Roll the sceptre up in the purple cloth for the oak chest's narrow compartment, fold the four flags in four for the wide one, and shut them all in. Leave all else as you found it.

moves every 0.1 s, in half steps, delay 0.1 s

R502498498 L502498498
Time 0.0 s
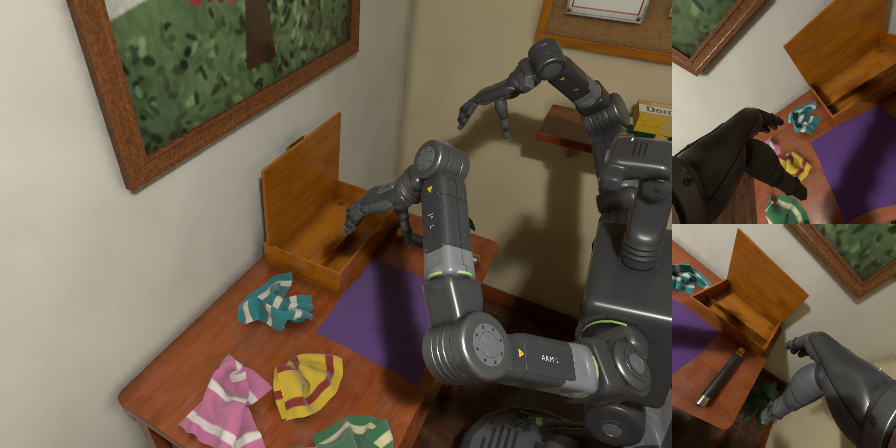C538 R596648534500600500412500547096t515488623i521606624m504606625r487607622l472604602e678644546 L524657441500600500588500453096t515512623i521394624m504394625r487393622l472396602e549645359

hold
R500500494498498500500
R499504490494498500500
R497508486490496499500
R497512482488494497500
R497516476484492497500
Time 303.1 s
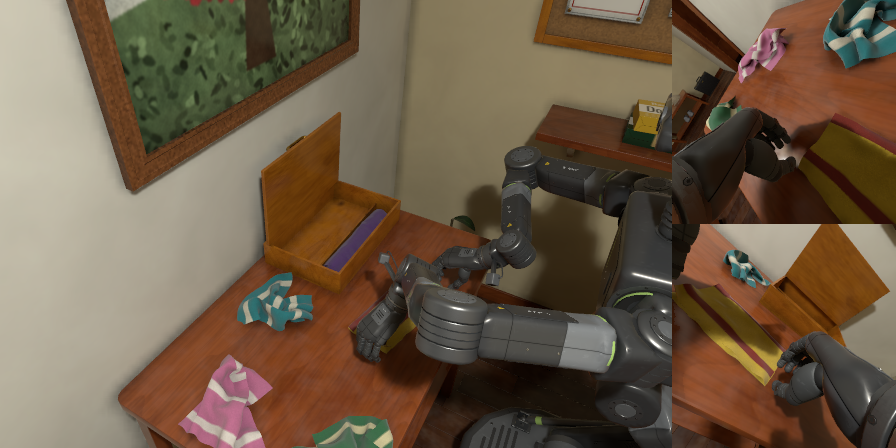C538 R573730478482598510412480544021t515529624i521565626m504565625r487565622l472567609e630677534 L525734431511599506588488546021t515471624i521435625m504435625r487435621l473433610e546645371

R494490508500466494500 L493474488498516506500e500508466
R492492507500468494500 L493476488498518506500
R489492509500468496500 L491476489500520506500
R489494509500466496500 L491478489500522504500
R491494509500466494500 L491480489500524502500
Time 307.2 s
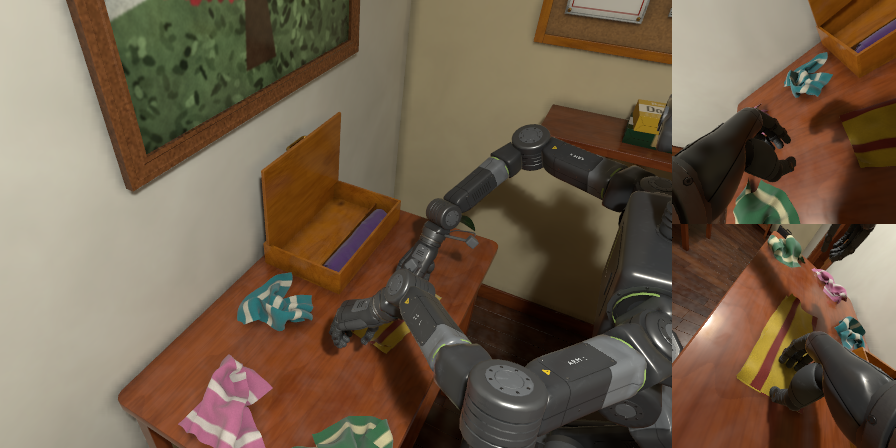C538 R556742482500600500433500426040t515519624i521574626m504574625r487575622l472576609e632663538 L513713419500600500592500461021t515471624i521435625m504435625r487435621l473433610e555643335

Rm500495500r500495500l500495500
Rt500505500i500494500m500495500r500495500l500495500
R504504500t500505500i500494500m500495500r500495500l500495500
Rt500505500i500494500m500495500r500495500l500495500
Rt500506500i500494500m500495500r500495500l500495500
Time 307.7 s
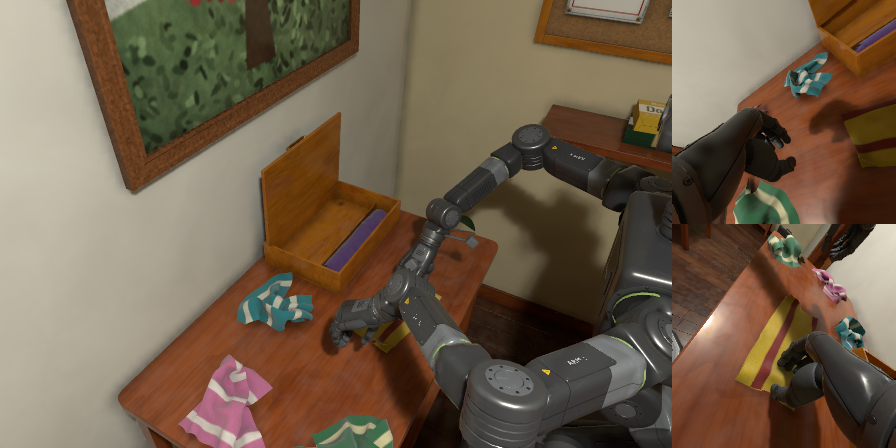C538 R556742482500600500433500426028t515523625i521566626m504566625r487567622l472568609e632663538 L513713419500600500592500461021t515471624i521435625m504435625r487435621l473433610e555643335

Rt500506500i500493500m500495500r500495500l501495500
Rt500507500i500493500m500495500r500494500l501495500
Rt500503499i500493499m500495500r500494500l500495500
Ri500492499m500495500r500494500l500495500
Ri500493499m500495500r500494500l500495500
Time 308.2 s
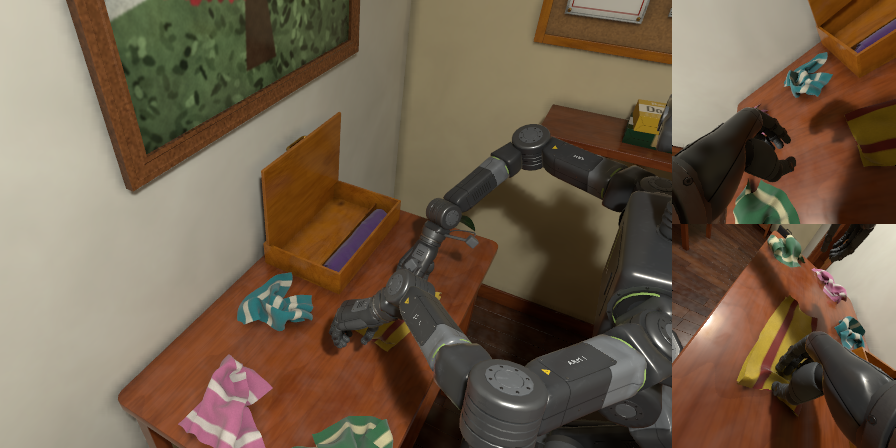C538 R556742482500600500433500426016t515527625i521556626m504559625r487558622l472561609e632663538 L513713419500600500592500461021t515471624i521435625m504435625r487435621l473433610e555643335

Ri500495500m500495500r500494500l500495500
Ri500495499m500494500r500494500l500495500
Ri500495499m500494500r500494500l500495500
Rm500494500r500495500l500495500
Rt501503500i499500500m500499500l500495500
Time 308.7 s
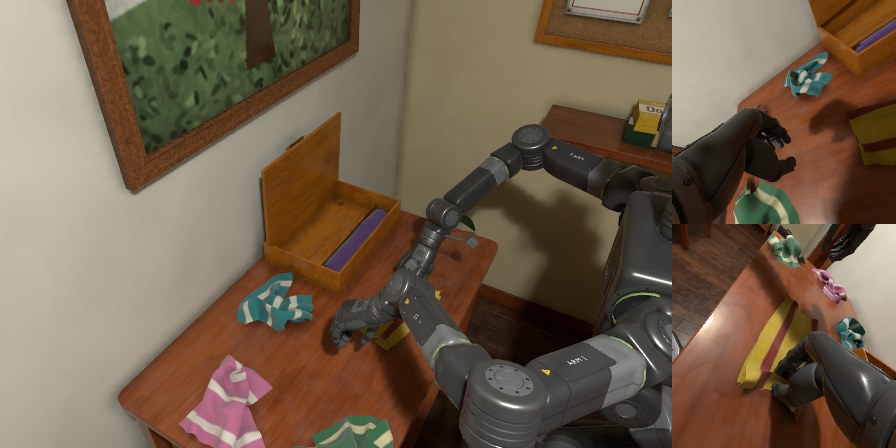C538 R556742482500600500433500426008t515527624i521549625m504551626r487549622l472553609e632663538 L513713419500600500592500461021t515471624i521435625m504435625r487435621l473433610e555643335

Rt501512498i499497499m500498499
Rt502520495i499493497m500497498
Rt503524493i499489496m501495497
Rt502520493m501495497
Rt502519493i498489495m501496498
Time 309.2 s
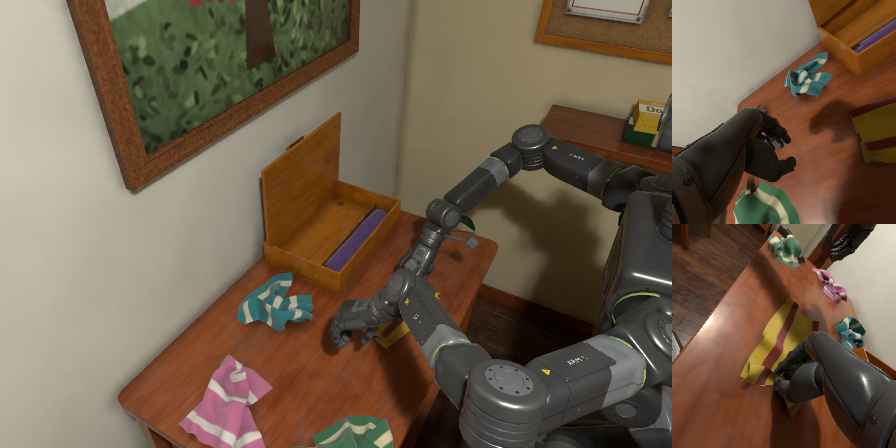C538 R556742482500600500433500426000t515535623i521547625m504547624r487547622l472549609e632663538 L513713419500600500592500461021t515471624i521435625m504435625r487435621l473433610e555643335

R502502500t502520493i498489495m500495498
hold
hold
Rt503520493m500495498
Ri495492496
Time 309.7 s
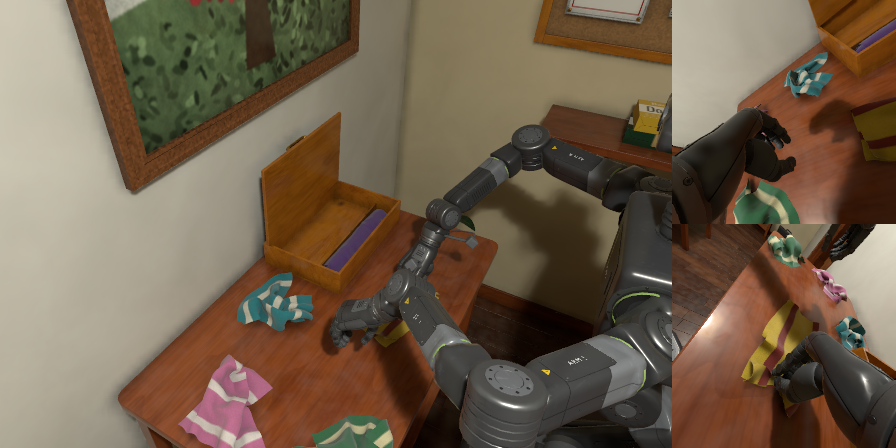C538 R556742482500600500433500426000t515535623i524544624m504546624r487547622l472549609e632663538 L513713419500600500592500461021t515471624i521435625m504435625r487435621l473433610e555643335

R502502498
Rt503521493
hold
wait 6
R500494498
R500484498
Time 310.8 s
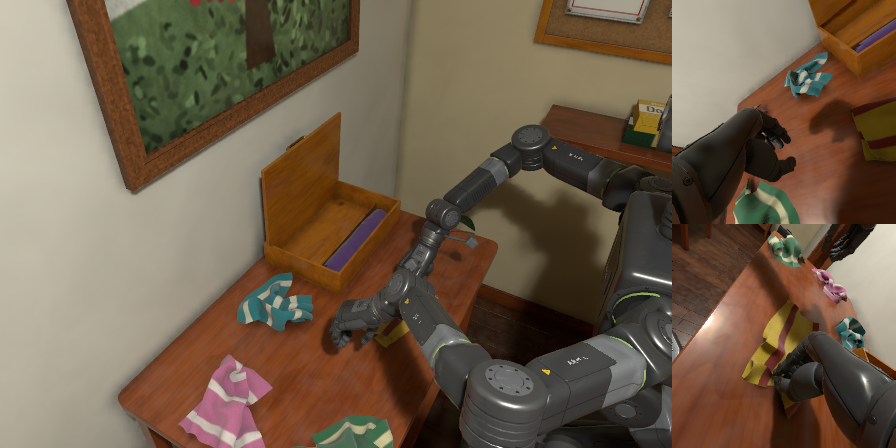C538 R556742482500600500433500426000t514536624i523545624m503546624r487547622l472549609e632663538 L513713419500600500592500461021t515471624i521435625m504435625r487435621l473433610e555643335

R498470496
R498458496
R498454496
R496454496
R496456496e498476498
